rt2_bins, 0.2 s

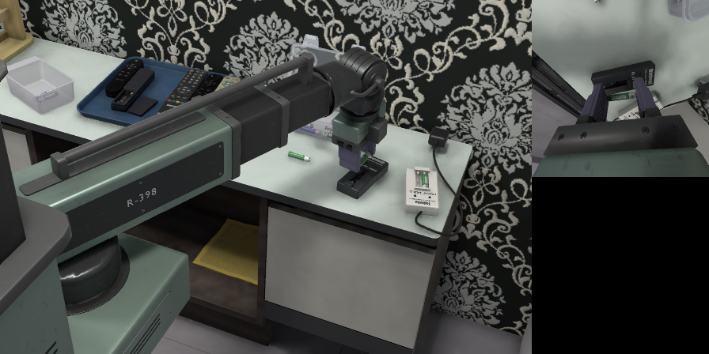R 575 -245 64, 13 -3 -99, 97 -22 14, 44. Camera -529 -518 869, 73 30 -61, 40 -92 3

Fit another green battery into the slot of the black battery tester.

0 127 128 128 128 128 126 149
